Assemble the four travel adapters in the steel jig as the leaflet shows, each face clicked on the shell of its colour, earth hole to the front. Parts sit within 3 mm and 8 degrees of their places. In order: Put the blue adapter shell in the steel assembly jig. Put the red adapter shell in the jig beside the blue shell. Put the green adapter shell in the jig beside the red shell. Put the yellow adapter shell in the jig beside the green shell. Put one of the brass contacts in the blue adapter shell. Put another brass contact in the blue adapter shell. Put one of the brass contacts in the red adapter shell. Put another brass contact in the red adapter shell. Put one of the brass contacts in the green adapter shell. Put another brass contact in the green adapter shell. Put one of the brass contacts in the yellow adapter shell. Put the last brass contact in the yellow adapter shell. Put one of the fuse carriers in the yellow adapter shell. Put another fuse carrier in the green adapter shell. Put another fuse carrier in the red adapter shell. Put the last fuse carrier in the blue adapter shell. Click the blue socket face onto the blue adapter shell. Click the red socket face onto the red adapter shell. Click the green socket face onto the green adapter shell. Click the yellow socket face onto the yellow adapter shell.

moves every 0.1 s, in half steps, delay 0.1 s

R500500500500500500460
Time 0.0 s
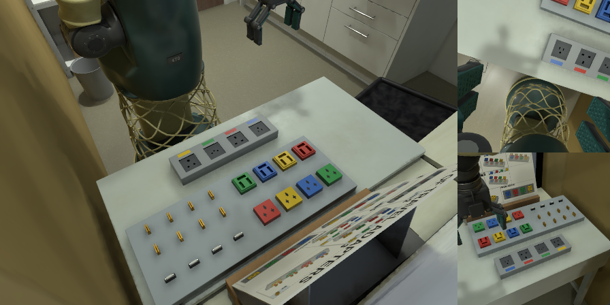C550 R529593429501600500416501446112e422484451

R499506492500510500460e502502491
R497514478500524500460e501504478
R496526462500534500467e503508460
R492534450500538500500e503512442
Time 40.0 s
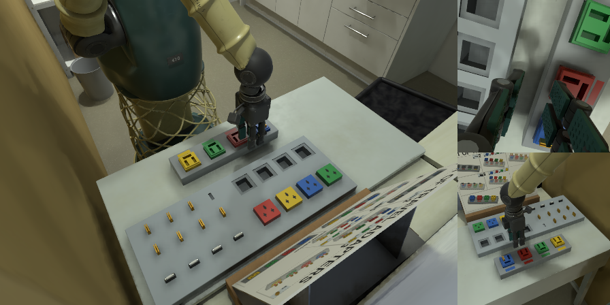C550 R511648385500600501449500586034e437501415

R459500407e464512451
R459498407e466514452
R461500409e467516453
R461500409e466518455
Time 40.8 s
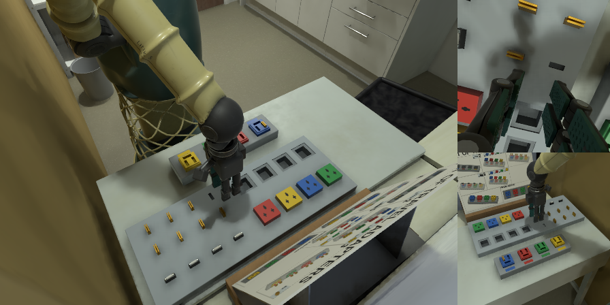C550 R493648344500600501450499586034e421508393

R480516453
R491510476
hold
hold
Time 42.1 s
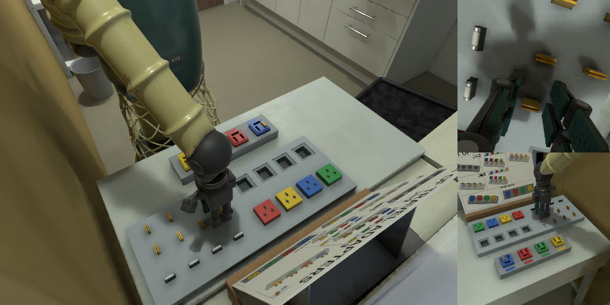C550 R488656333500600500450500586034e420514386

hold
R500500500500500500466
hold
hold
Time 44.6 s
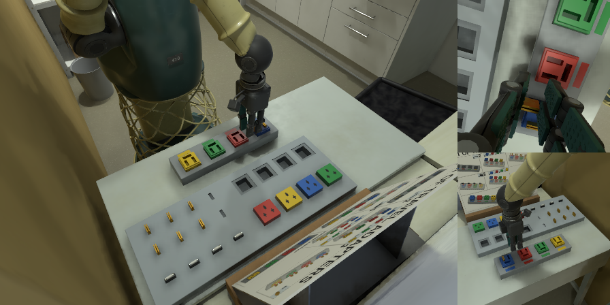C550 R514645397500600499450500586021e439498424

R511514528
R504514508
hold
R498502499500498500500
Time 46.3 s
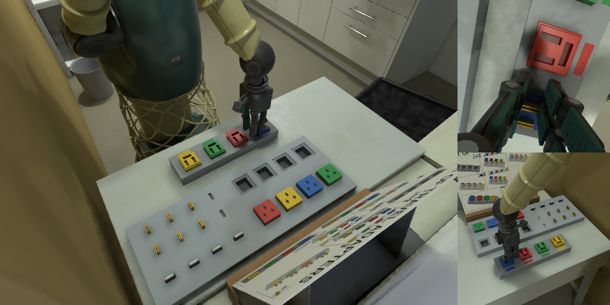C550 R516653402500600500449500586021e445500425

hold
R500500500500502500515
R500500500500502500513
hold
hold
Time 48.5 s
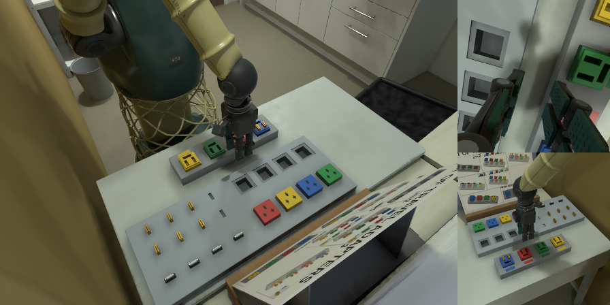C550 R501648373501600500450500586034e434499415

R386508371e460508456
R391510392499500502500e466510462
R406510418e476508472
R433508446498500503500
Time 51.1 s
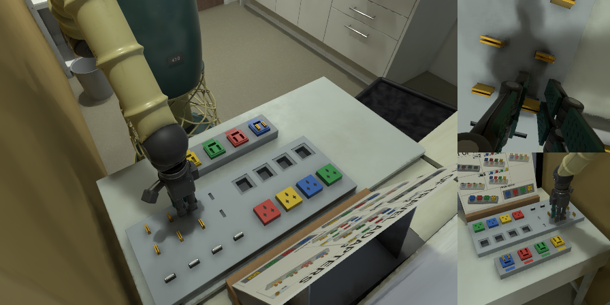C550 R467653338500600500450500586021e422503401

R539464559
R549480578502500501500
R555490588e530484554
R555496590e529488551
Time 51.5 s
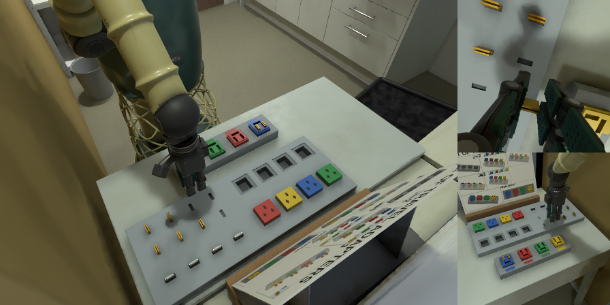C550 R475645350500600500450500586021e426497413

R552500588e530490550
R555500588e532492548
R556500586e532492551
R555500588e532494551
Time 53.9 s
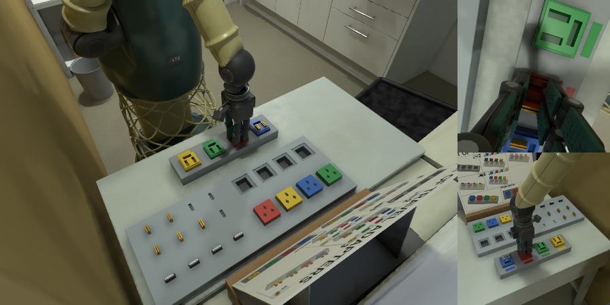C550 R503653395500600500450500586021e446497434

hold
R500502500499500502514
R500502500499500502513
hold
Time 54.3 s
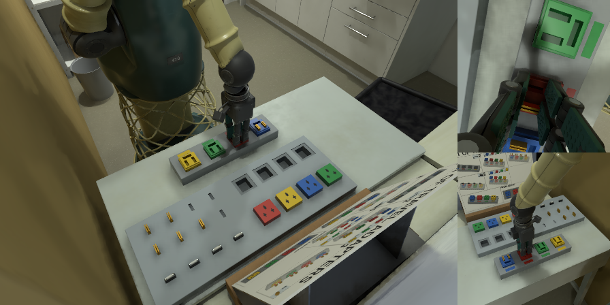C550 R503653395500600500450500586026e446497434

hold
hold
hold
R500486500
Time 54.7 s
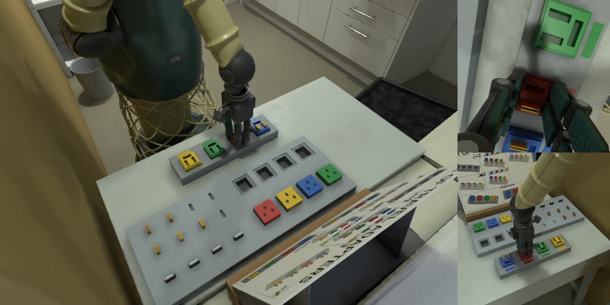C550 R503653395500600500450500586034e446498434

R498472496
R488474469
R475486437e471498459
R465494412
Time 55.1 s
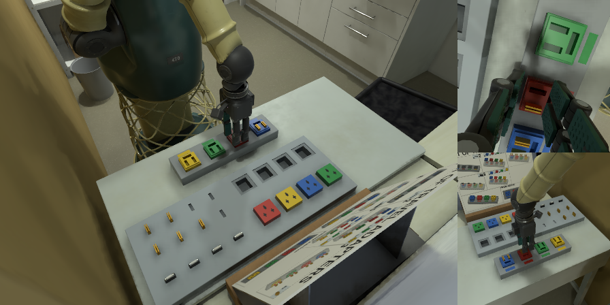C550 R501648390500600500450500586034e443496435

R460496399
R460498399
R459500398
R458500395e466516435
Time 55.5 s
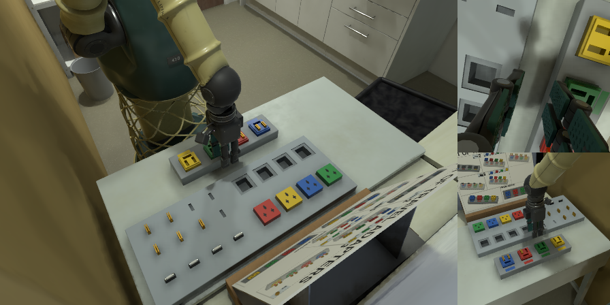C550 R493648369500600500450499586034e436498421

R460498396e465518437
R460500396
R460500396
R460502399
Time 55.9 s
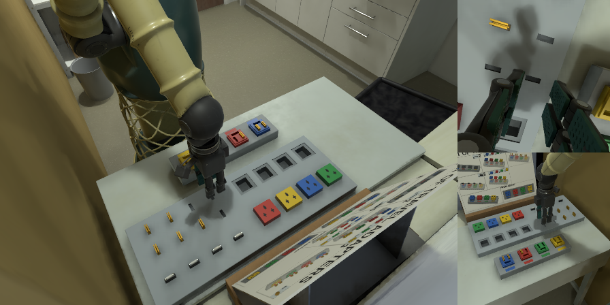C550 R483648346500600501450499586034e429502407

R462506403498500499500
R470512423
R478518446
R490512473
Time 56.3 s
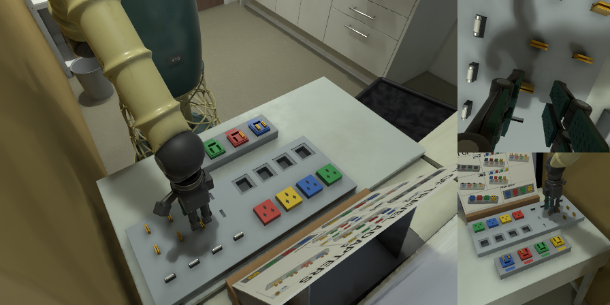C550 R476650327500600501450499586034e423507396

hold
hold
hold
hold
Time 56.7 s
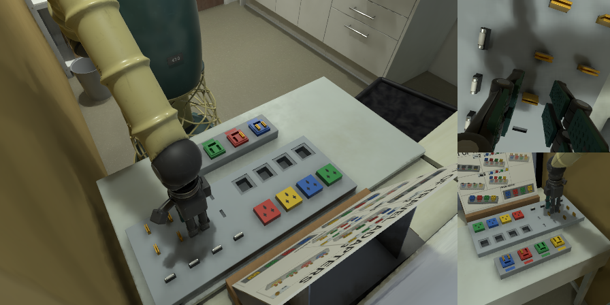C550 R475651325500600500450500586034e423509393

hold
R502514501e500508490
R502528501e505514484
R500526500
R500514500
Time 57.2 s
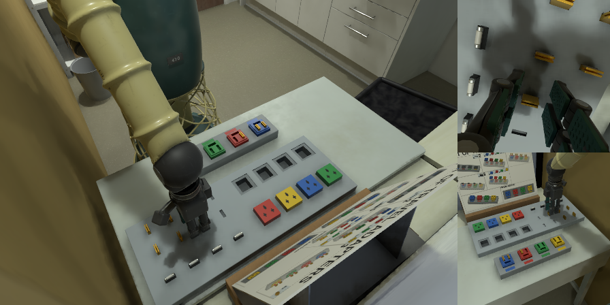C550 R475654325500600500450500586034e424510392

hold
hold
R500500500500500500466
hold
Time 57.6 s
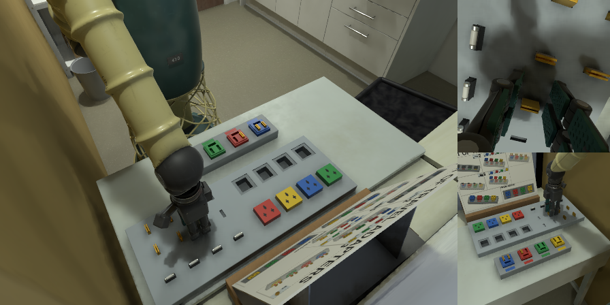C550 R475656325500600500450500586034e424511391

hold
hold
hold
hold
R500484500
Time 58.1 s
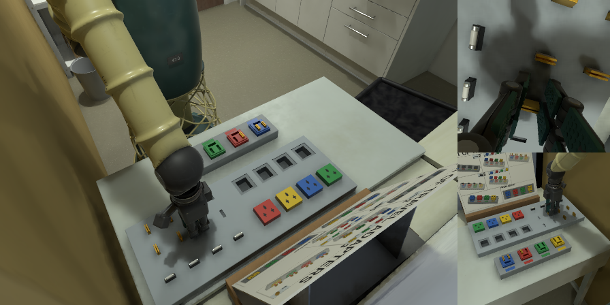C550 R475656325500600500450500586021e424511391

R502468504
R509454522
R515450543
R524462572
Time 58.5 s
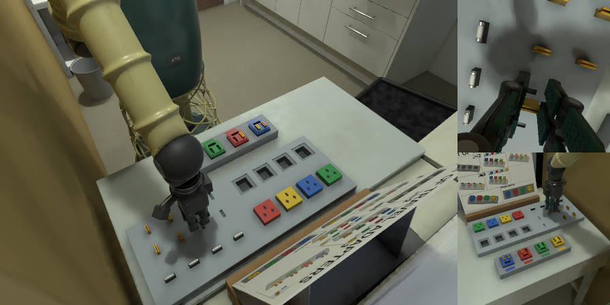C550 R476649328500600500450500586021e423508394

R531478593e514466558
R535492601e520472557
R534498602e523476557
R534500605e523478557
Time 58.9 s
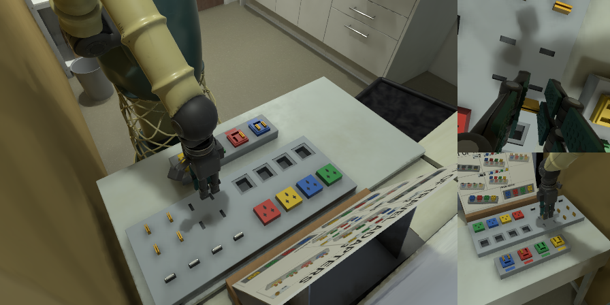C550 R483645348500600499450501586021e426500407

R536498603e523480557
R534500602e524484558
R534500602e522486558
R534502602e523488557
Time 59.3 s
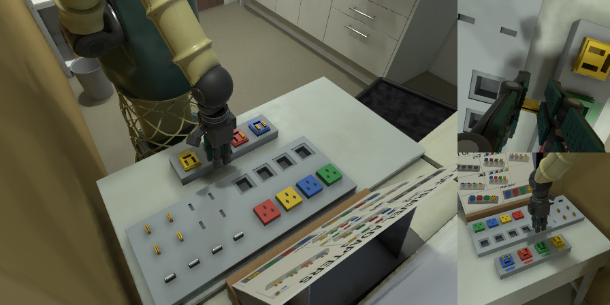C550 R491645370500600499450501586021e432496421

R535504598e524490555
R528510583e522496541
R520514560e517500525
R512514531e512504507
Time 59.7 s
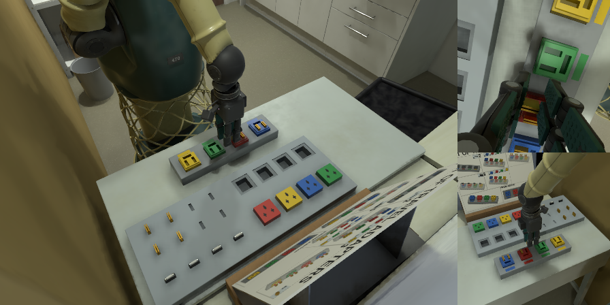C550 R497646389500600499449501586021e438494434

R504512508e508504493
R500508500e502504491
Re501502496
hold
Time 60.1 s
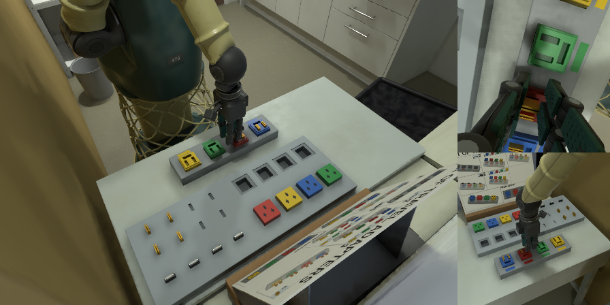C550 R498649392500600500450500586021e440495434

hold
hold
R500502500500498500500
R502506501
R502510501
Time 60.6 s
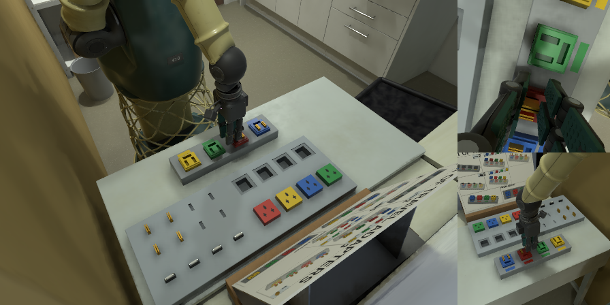C550 R498649392500600500449500586021e440495434

R500510500
R500510500
R500512500
R500512500
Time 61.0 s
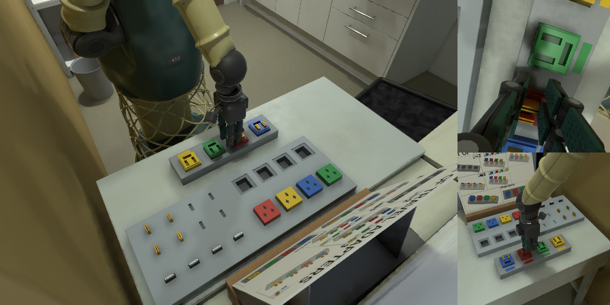C550 R498651392500600500449500586021e442496433

R500510500
hold
hold
R500502500499500502514
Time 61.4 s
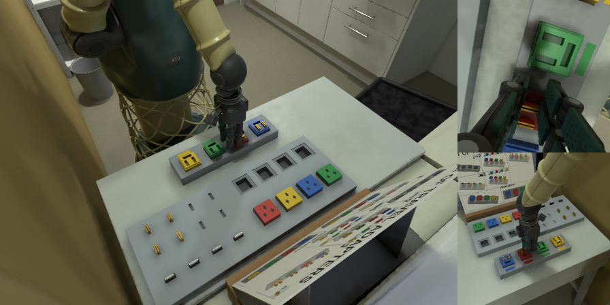C550 R498653392500600500449500586021e443497432

R500502500499500502513
hold
hold
R499500502
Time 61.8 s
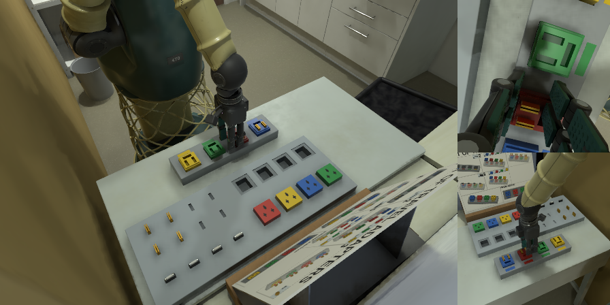C550 R498653392500600500449500586034e443497432

R499500502500500500500
hold
hold
R500484500
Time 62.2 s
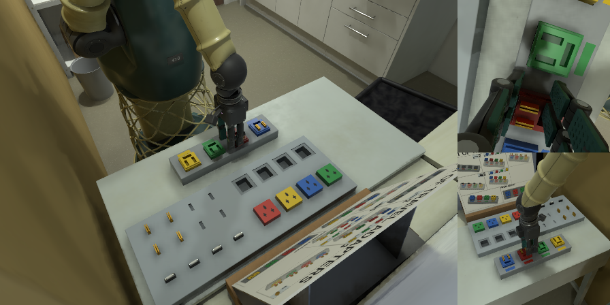C550 R498653392500600500449500586034e443497432

R496472495
R480474473
R462486444e462494464
R447494421
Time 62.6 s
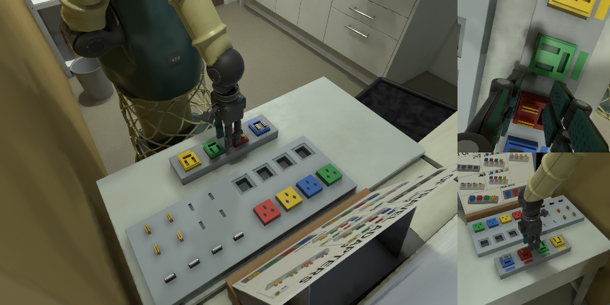C550 R495648388500600500449500586034e440495433

R438496412
R437498411
R436498408e454508444
R435500407e453510443
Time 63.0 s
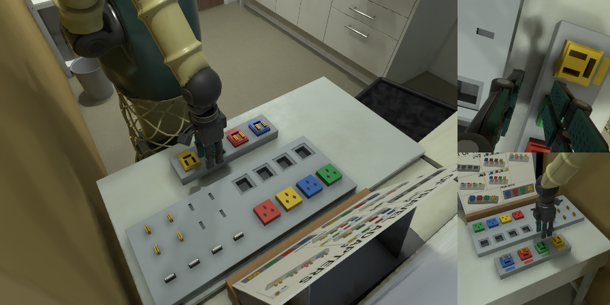C550 R482648369500600500449500586034e430495421

R436500408
R438498409
R438500409
R438502409e455518450
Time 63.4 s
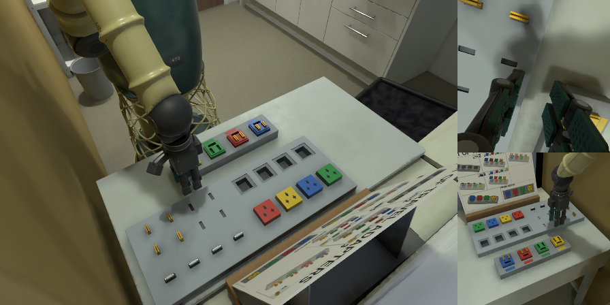C550 R468648349500600500449500586034e419497409

R440506413500502500500
R451512432
R467516453
R485512477
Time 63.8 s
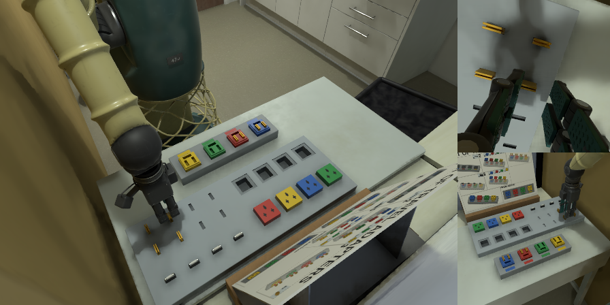C550 R456650333500600501450499586034e410502398

R496504492497500500500
hold
hold
hold
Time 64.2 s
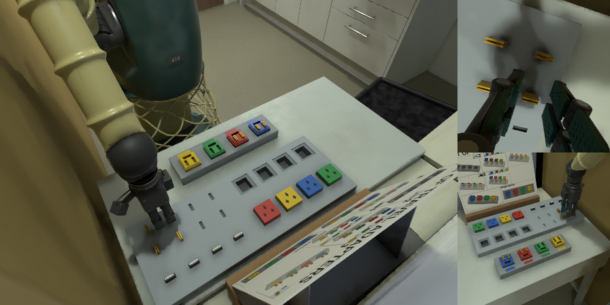C550 R454651330500600500450500586034e409503396

hold
R502514501
R502528501
R500528500
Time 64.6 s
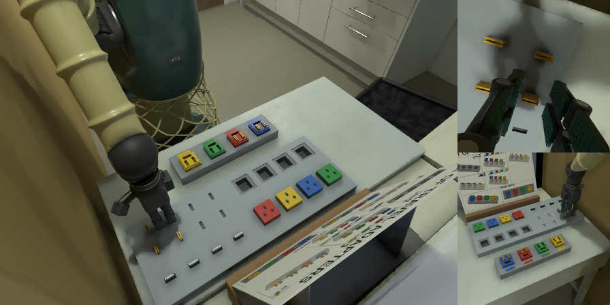C550 R454653331500600500450500586034e410503395

R500516500
hold
hold
R500500500500500500466
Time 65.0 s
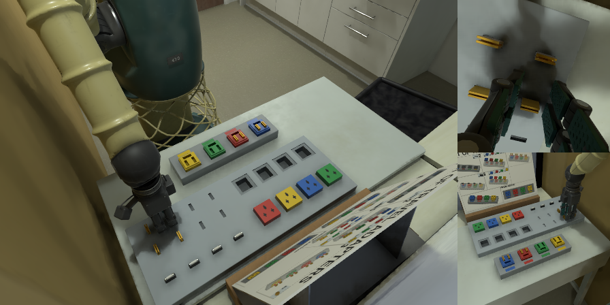C550 R454656331500600500450500586034e412505393

hold
hold
hold
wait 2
R500484500
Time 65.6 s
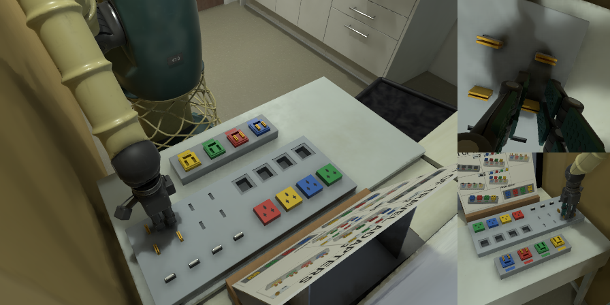C550 R454656330500600500450500586021e412505393

R503466502
R510454517e489476529
R519454534e496472539
R533464557e512472548
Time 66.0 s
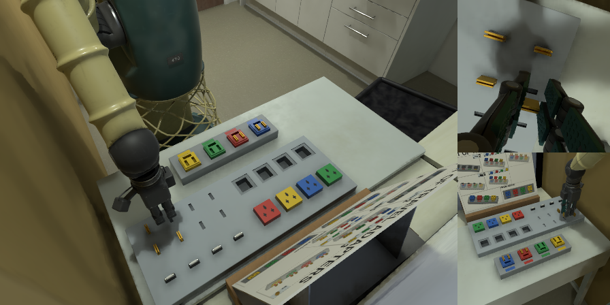C550 R456649333500600500450500586021e410502397

R543478574e522474551
R545490583e530478550
R547496584e532482548
R548500583e530486544
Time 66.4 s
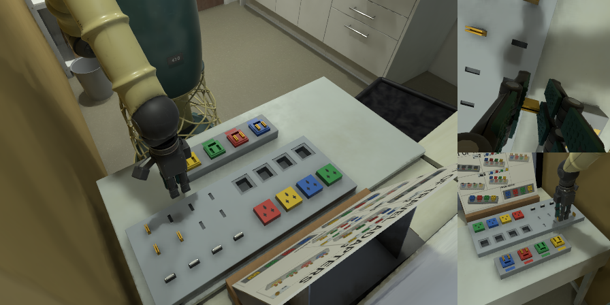C550 R465645349500600499450500586021e415496408

R547500582e530488544
R547500584e531488545
R547500584e531488545
R547502584e531490545
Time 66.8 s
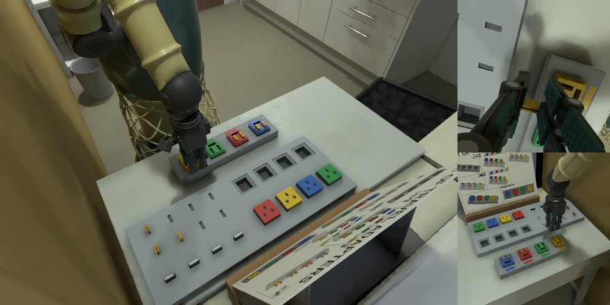C550 R475645367500600499450500586021e422493419

R545504580e531494543
R537510567e529498531
R527514547e523502517
R515514523e513506502
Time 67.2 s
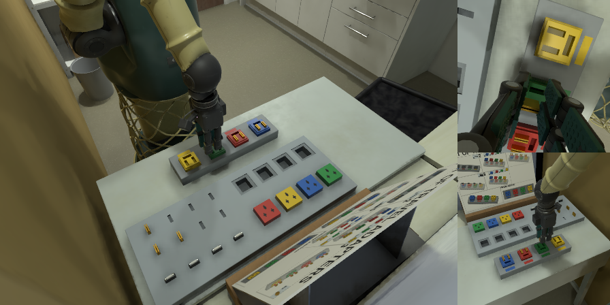C550 R484646382500600499449500586021e430492429

R504512508e506506495
R502506501500500500500e502504491
R500502500e501502496
hold
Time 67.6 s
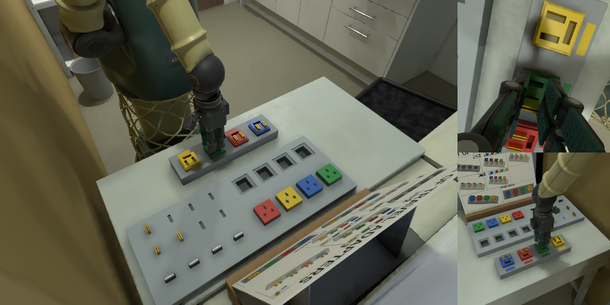C550 R486648384500600500450500586021e432493429

R500500500
hold
R500504500
R500508500
R500510500
